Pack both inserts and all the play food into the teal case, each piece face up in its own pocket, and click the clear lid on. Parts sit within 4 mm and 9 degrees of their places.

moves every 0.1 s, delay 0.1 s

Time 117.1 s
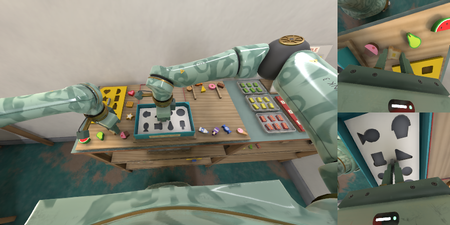C556 R492609315499600502493498600007e563538313 L437616304500600499409500541033e374549270

R500505499
R500505499
R501505500
R501505500
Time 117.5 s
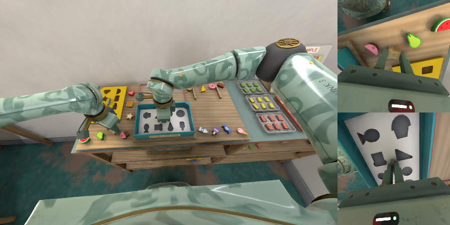C556 R492611315499600502493498600007e563539313 L437616304500600499409500541033e374549270

R500505500
R500503500
hold
hold
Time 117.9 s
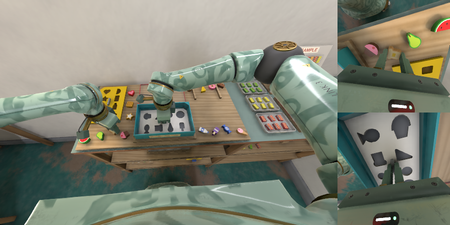C556 R492613315499600502493498600007e563540313 L437616304500600499409500541033e374549270

R500500499
R500500499500500500512
hold
hold
hold
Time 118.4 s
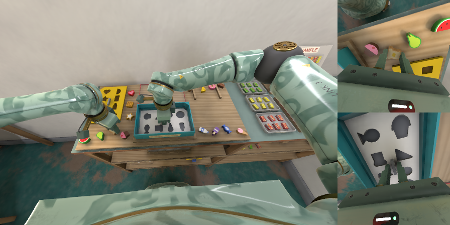C556 R492614315499600502493498600019e563540313 L437616304500600499409500541033e374549270

R500499500
R500492500
R501483499 L500498499
R507473499500501500500 L501493500
R515467498500502500500 L505484500500499500500
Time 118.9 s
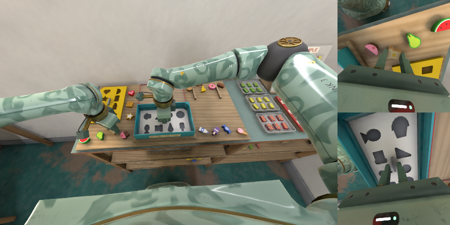C556 R492609315499600502493498600019e563538313 L437616304500600499409500541033e374549270

R531473496500504500500 L516472500500496500500
R546485493499506500519 L529463501500492500500
R558495492499507500500 L544466502500488500500
R564499491499508500500 L556476503500485500500
